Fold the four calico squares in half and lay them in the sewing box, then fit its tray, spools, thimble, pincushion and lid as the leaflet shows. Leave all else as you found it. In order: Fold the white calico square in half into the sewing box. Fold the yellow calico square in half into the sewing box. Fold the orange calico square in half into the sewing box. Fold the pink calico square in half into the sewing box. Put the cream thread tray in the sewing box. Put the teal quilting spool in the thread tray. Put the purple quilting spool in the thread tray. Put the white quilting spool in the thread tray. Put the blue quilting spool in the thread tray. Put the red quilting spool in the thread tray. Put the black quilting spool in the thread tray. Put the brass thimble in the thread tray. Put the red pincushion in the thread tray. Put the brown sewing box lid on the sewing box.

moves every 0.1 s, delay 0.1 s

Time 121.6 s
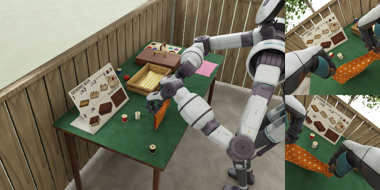C535 R537754604498600498411499545000t521542653i531560654m506557653e608708700 L518752563501600503589500455000t520449653i531438654m506439654e616739475

hold
hold
hold
hold
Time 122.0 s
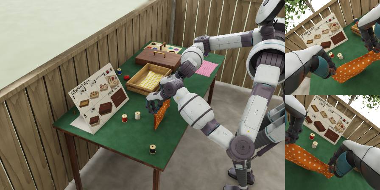C535 R537754605498600498411499545000t521542653i531560654m506557653e608708700 L518752563501600503589500455000t520449653i531438654m506439654e616739475

hold
hold
hold
hold
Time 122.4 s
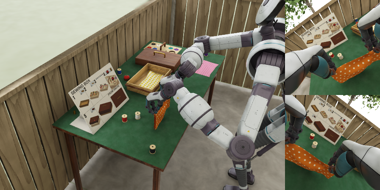C535 R537754604498600498411499545000t521542653i531560654m506557653e608708700 L518752563501600503589500455000t520449653i531438654m506439654e616739475

hold
hold
hold
hold
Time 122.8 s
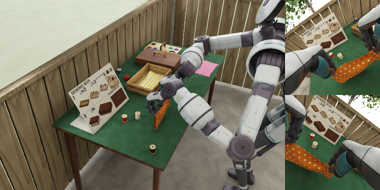C535 R537754604498600498411499545000t521542653i531560654m506557653e608708700 L518752563501600503589500455000t520449653i531438654m506439654e616739475

R502499505 L502500504
R504499510 L504499510
R507498517 L507498518
R510498524e511498524 L510498525
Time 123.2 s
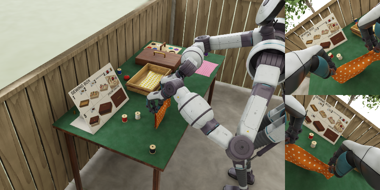C535 R538753607498600498411499545000t521542653i531560654m506557653e609708702 L519752566501600503589500455000t520449653i531438654m506439654e616739475

R512497530499500500500e514497530 L512499530
R513497533e517498531 L513498533
R514497534e518499531 L513498533501501499500
R513497534500500499500e519498530 L513498533
